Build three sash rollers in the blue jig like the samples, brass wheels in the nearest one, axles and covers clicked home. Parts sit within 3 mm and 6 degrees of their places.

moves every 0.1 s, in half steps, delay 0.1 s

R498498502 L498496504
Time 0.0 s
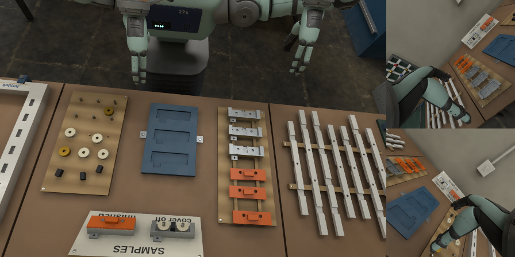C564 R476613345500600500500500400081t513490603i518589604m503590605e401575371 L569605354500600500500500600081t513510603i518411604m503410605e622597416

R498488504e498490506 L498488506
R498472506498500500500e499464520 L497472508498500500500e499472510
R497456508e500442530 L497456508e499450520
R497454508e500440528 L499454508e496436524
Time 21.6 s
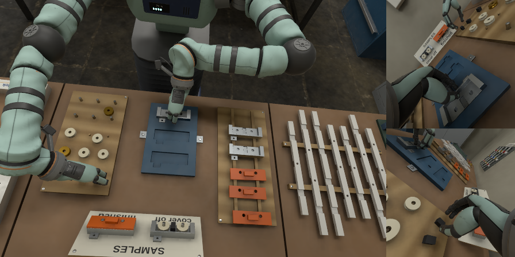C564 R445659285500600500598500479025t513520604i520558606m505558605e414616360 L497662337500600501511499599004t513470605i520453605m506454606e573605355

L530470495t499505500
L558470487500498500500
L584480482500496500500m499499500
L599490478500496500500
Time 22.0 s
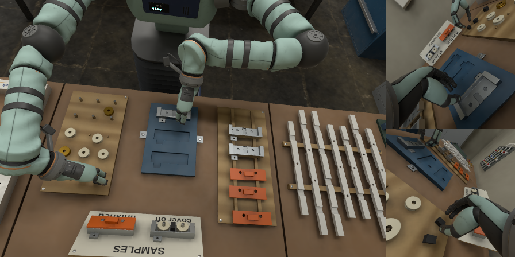C564 R445659285500600500598500479025t513520604i520558606m505558605e414616360 L505657335500600501510499599017t513475605i520446605m506445606e580601358

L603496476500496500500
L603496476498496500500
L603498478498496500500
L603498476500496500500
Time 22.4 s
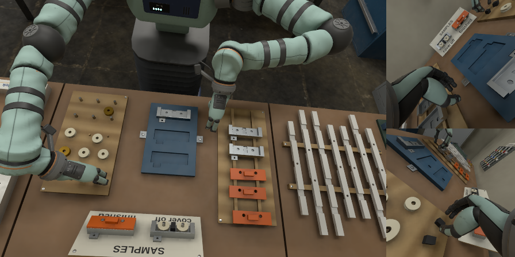C564 R445659285500600500598500479025t513520604i520558606m505558605e414616360 L528656329499600500508500600017t513475605i520446605m505446606e600601371

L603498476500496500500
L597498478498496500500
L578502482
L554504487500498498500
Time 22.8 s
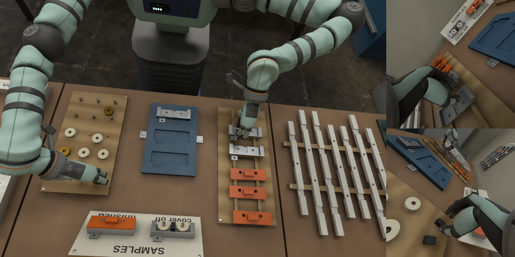C564 R445659285500600500598500479025t513520604i520558606m505558605e414616360 L550657324499600500505500600017t513475605i520446605m505446606e613599386

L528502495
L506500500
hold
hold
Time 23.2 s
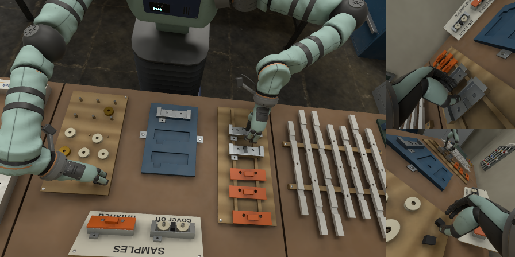C564 R445659285500600500598500479025t513520604i520558606m505558605e414616360 L555658322500600500504500600017t513475605i520446605m505446606e615598391

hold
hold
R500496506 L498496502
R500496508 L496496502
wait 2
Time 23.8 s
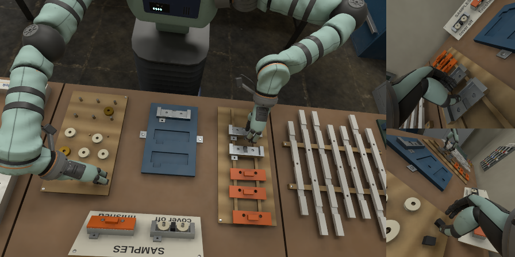C564 R445659285500600500598500479025t513520604i520558606m505558605e414616360 L555658322500600500504500600017t513475605i520446605m505446606e615599390

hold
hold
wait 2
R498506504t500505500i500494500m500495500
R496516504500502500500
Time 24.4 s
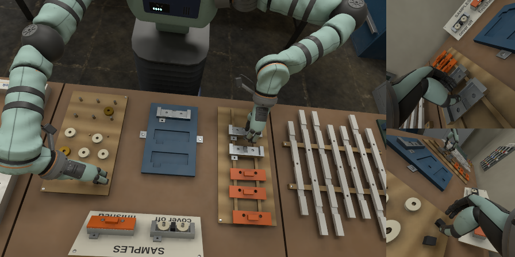C564 R445659285500600500598500479025t513520604i520558606m505558605e413616360 L555658322500600500504500600017t513475605i520446605m505446606e615599390

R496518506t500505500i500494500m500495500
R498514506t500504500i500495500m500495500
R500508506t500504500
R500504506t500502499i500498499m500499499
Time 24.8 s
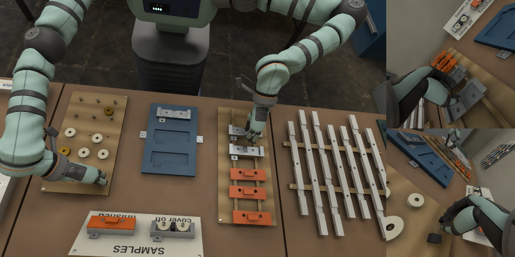C564 R445664285500600500598500478013t513526604i520551606m505552605e414618360 L555658322500600500504500600017t513475605i520446605m505446606e615599390

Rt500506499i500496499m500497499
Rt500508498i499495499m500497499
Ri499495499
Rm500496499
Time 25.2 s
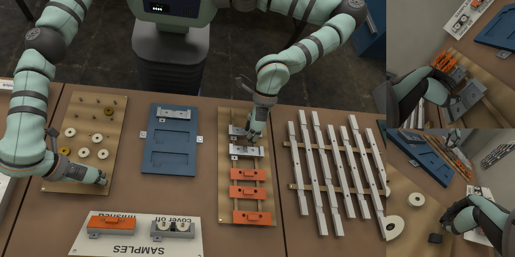C564 R445664285500600500598500478008t513528604i520549606m506550605e414618360 L555658322500600500504500600017t513475605i520446605m505446606e615599390

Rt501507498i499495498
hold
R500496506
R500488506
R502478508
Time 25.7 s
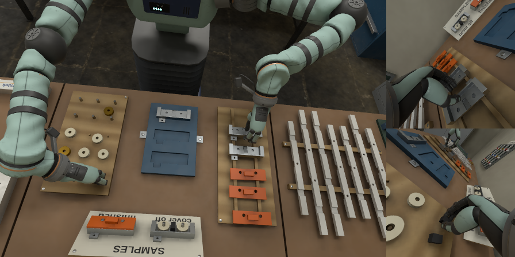C564 R445664285500600500598500478008t513528604i520548605m506549605e414618360 L555658322500600500504500600017t513475605i520446605m505446606e615599390

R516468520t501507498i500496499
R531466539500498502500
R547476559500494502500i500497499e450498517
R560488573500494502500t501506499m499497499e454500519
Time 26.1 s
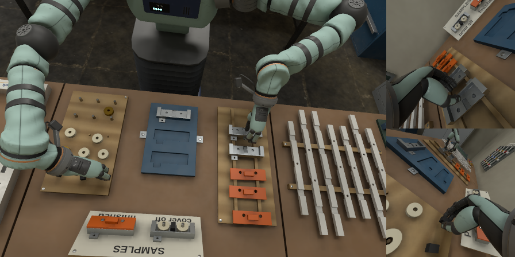C564 R449659289499600500598501479008t513528604i520548605m506549605e407617362 L555658322500600500504500600017t513475605i520446605m505446606e615599390

R566496580502492502500t501505499m499498499e468502515
R568496578502492502500t501504499i499498499
R568498578502492502500t501503499m500499499
R568496578502492502500
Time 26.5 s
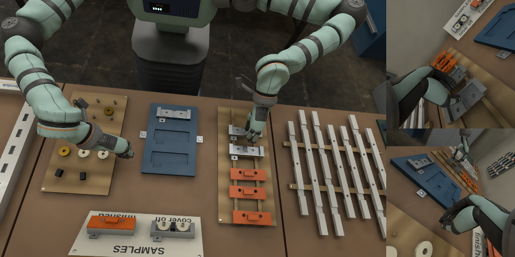C564 R462658305496600500599504484009t513528605i520549605m505549605e399617366 L555658322500600500504500600017t513475605i520446605m505446606e615599390

R568496578502492502500t500503499i500498500
R568496576500492502500t500507498i500496499m500497499
R566498576500492502500t501508498
R566498578502492504500t501509498m500496499
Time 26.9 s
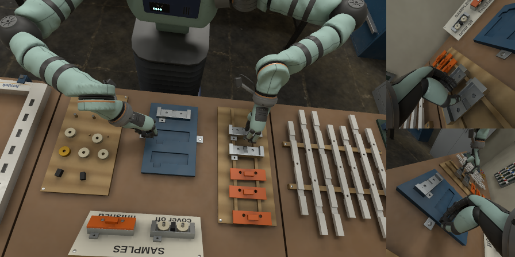C564 R477658321494600500599506490009t513528604i520549606m505550605e399616365 L555658322500600500504500600017t513475605i520446605m505446606e615599390

R566496576502494504500i499496499
R564496572502494502500t501507498
R551498557t501505498i499497499m500497499
R535500543500496500500t500504499m500498499
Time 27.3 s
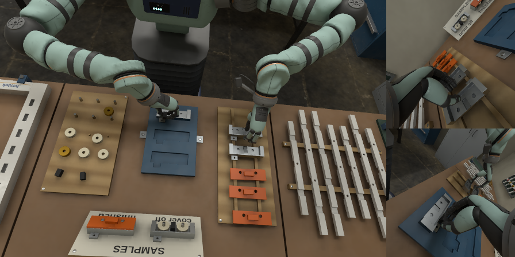C564 R492658337491600500599509495008t513528605i520549606m506549605e405614363 L555658322500600500504500600017t513475605i520446605m505446606e615599390

R515498524t500503499i499498499
R502496508t500503499m500499499
Ri500499500
Rt501504499i500498500
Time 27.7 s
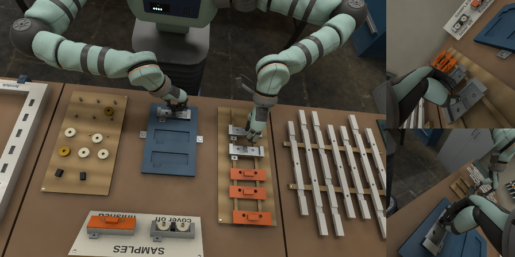C564 R497658343491600500600509496009t513527605i520549605m506549605e407614362 L555658322500600500504500600017t513475605i520446605m505446606e615599390

Rt501508498i500496499m499497499
Rt501509498m499496499
R498498500
R498498498t500507498
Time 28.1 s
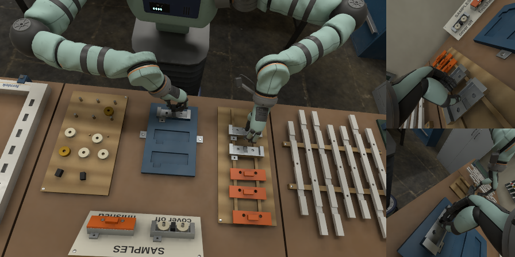C564 R497658343491600500600509496008t513528604i520549606m505549605e407614362 L555658322500600500504500600017t513475605i520446605m505446606e615599390

Rt500505499m500497499
Rt500504499i499497499m500498499
Rt500503499i499498499
Rt500503499m500499499
